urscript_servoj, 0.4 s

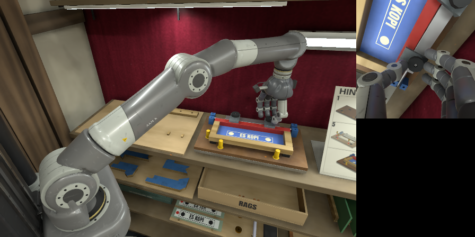R joints 0 57 -4 38 -27 102 -101, 804 -10 101, 1 3 -100, 40 92 3, 32, tips 0 -29 176, 30 26 177, 0 27 178, -30 26 177. Torso joints 628. Camera 116 -448 582, 42 73 -54, 85 -52 -5
servoj([0.0025, 0.9951, -0.0630, 0.6609, -0.4706, 1.7788, -1.7542])
rq_move(201)
set_thumb([0.000, -0.029, 0.176])
set_index([0.030, 0.026, 0.177])
set_middle([0.000, 0.027, 0.178])
set_ring([-0.030, 0.026, 0.177])
set_torso([0.628])

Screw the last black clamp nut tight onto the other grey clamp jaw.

servoj([-0.0286, 0.9668, -0.1345, 0.7168, -0.3989, 1.7325, -1.2909])
rq_move(227)
set_thumb([0.000, -0.017, 0.172])
set_index([0.030, 0.021, 0.176])
set_middle([0.000, 0.019, 0.176])
set_ring([-0.030, 0.021, 0.176])
